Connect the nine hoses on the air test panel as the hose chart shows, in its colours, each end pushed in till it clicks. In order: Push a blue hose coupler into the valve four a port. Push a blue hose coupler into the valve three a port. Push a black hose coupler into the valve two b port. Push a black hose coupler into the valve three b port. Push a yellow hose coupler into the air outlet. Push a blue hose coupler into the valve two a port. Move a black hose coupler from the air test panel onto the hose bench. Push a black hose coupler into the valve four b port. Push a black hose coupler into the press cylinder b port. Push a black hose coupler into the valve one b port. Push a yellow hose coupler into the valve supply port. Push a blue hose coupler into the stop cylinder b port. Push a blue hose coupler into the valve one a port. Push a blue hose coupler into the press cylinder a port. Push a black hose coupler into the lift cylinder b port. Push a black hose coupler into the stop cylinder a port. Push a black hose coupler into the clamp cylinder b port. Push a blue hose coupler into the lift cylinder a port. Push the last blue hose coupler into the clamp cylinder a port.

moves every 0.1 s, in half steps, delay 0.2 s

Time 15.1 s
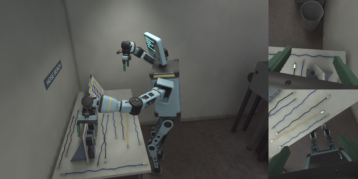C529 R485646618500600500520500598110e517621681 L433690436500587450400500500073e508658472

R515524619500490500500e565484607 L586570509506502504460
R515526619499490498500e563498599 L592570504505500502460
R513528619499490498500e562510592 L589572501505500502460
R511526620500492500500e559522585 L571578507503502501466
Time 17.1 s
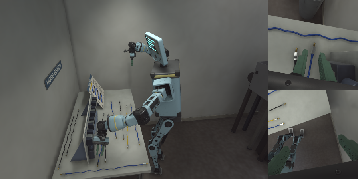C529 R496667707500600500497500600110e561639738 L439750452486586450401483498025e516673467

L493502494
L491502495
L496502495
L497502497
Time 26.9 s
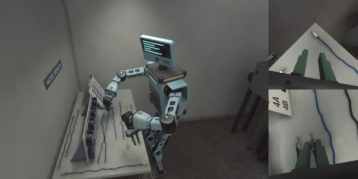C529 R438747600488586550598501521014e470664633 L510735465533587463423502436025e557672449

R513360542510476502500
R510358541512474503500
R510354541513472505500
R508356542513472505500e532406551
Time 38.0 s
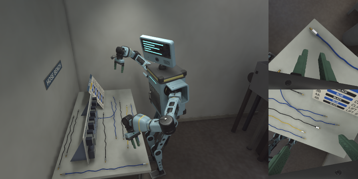C529 R461667652489599490433500574110e507644716 L509743464531587462422500437025e557675449

B500499496
B499498486
B498495471
B497493457
B496491445
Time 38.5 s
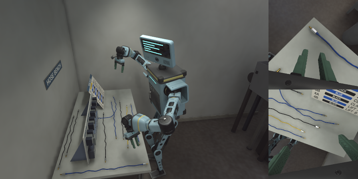C529 R464667657489599491436500577110e513644719 L504743468530587460420500440025e551675451

B495489436
B495488430
B495488429
B495489431
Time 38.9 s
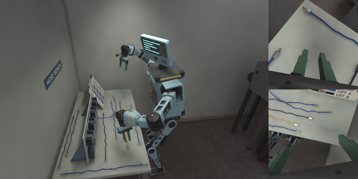C529 R477667678487599493449500586110e539644733 L486743485523587456411500454025e526675462

B495490434
B496491442
B497492454
B497494467
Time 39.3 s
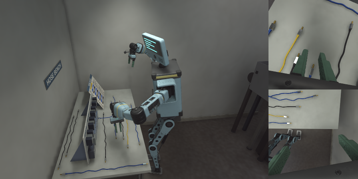C529 R501667703486599496470500595110e569644742 L467743512513587452403500475025e503675479

B498497481
hold
hold
hold
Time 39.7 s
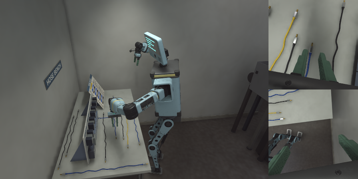C529 R509667709485599497476500597110e580644743 L462743522509587451402500481025e497675485

hold
hold
hold
hold
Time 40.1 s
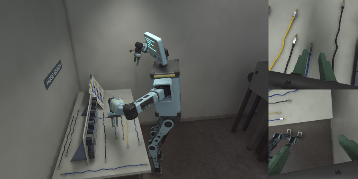C529 R509667709486599497476500597110e580644743 L462743521509587451402500481025e497675485

hold
L500512500
L500528500
L500544500
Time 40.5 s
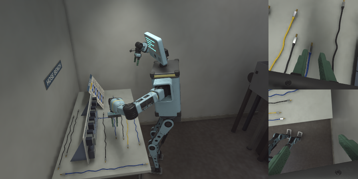C529 R509667709486599497476500597110e580644743 L462745521509587451402500481025e497675485

L500554500
L500546500
L500530500
L500514500
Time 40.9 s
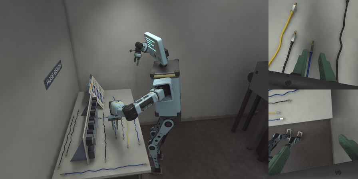C529 R509667709486599497476500597110e580644743 L462755521510587451402500481025e496680487

hold
hold
L502506495
L502516490498498501500
L504528485
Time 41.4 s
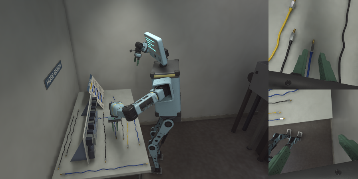C529 R509667709486599497476500597110e580644743 L462756521509587451402500481025e496680487

L505534482500498500500
L505536482
L503532488500498500500
L503528492
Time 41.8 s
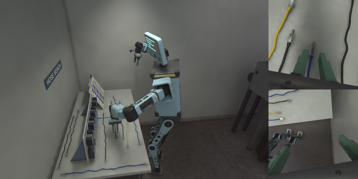C529 R509667709486599497476500597110e580644743 L463763517510587451402500479025e497683487

L501522497
L501516497
L501512497
hold
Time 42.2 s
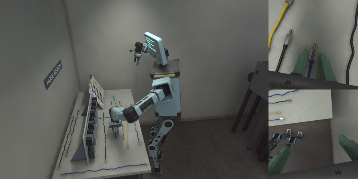C529 R509667709486599497476500597110e580644743 L463768516511586451402500479025e498685488

hold
L500500500500500500475
hold
hold
